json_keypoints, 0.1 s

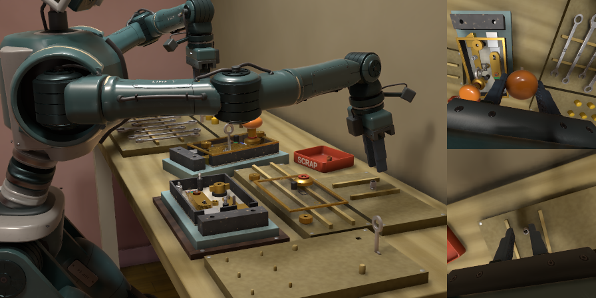R 667 -144 54, 20 4 -98, 13 -99 -2, 28. L 340 232 148, 0 0 -100, -20 98 0, 51. Base. Camera 201 -1373 460, 11 96 -27, 99 -13 -3
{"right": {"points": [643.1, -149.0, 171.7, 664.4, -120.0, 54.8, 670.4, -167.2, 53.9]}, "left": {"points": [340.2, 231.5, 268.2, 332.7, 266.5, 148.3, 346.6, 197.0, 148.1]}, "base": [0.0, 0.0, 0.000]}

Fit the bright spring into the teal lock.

{"right": {"points": [645.4, -155.3, 166.3, 665.6, -128.5, 48.7, 671.8, -175.6, 48.6]}, "left": {"points": [340.1, 231.5, 268.8, 333.6, 261.6, 148.9, 345.5, 201.9, 148.7]}}
